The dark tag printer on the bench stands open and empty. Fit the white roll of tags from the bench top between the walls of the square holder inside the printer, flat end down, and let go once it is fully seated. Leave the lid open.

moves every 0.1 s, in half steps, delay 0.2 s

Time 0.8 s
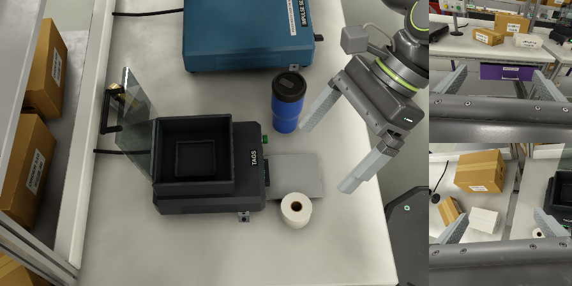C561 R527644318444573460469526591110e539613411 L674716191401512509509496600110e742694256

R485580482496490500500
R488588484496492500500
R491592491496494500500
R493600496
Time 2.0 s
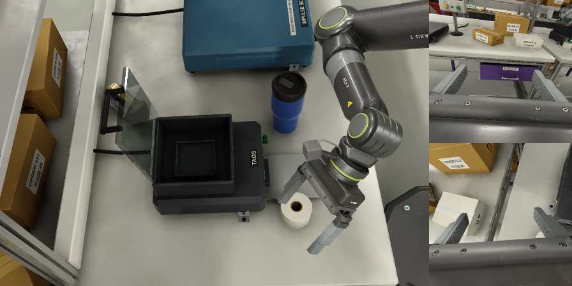C561 R525708320444572458466526590110e560686414 L674716191401512509509496600110e742694256

R519570556516510509500
R518562558518508510500
R518552555518506508500
R515542547517506507500
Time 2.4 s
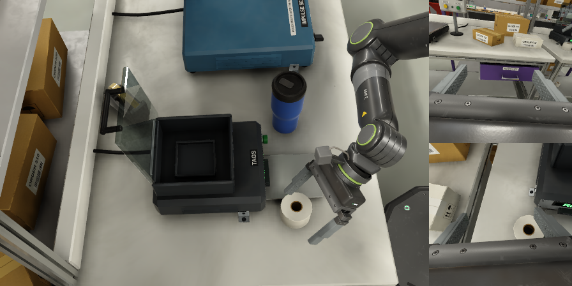C561 R529724332437572471471513595110e580699418 L674716191401512509509496600110e742694256

R513532539515504506500
R511522529511504504500
R507512517506502501500
R502504508
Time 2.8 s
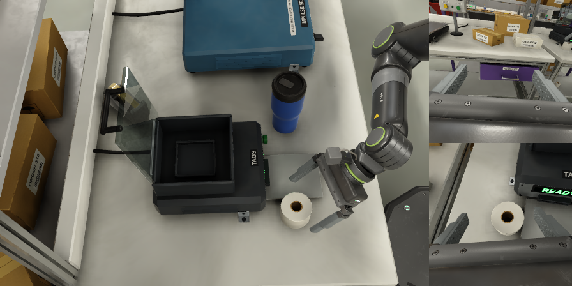C561 R532732341433572481474501597110e592704420 L674716191401512509509496600110e742694256

hold
R501500503
hold
hold
hold
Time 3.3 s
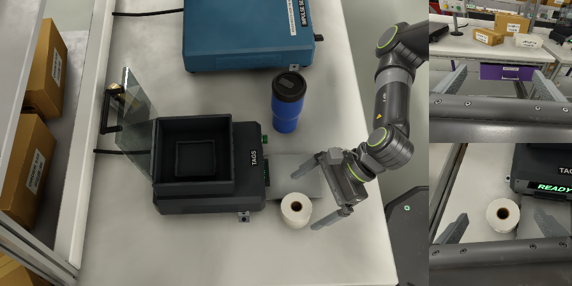C561 R533733342433572482475500597110e592704420 L674716191401512509509496600110e742694256

hold
R501498503
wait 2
R496510503500500500492
R490524501
R487536499
R485542499
